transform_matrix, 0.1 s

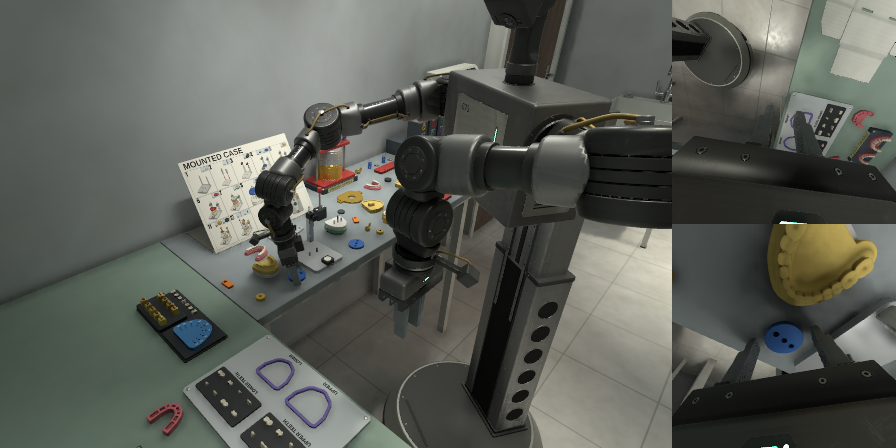R 557 -136 15, -21 2 -98, -7 -100 0, 72. L 431 370 251, 0 0 -100, 84 54 0, 28. Base. Camera 669 870 755, -19 -85 -50, -97 22 0
right matrix: 0.975 -0.075 -0.209 0.557 -0.072 -0.997 0.020 -0.136 -0.210 -0.004 -0.978 0.015; gripper: 0.072
left matrix: -0.543 0.840 -0.002 0.431 0.840 0.543 0.002 0.370 0.003 -0.001 -1.000 0.251; gripper: 0.028
base: 0.000 0.000 0.000

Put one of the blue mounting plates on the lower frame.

right matrix: 0.975 -0.075 -0.208 0.557 -0.072 -0.997 0.019 -0.137 -0.209 -0.004 -0.978 0.015; gripper: 0.032
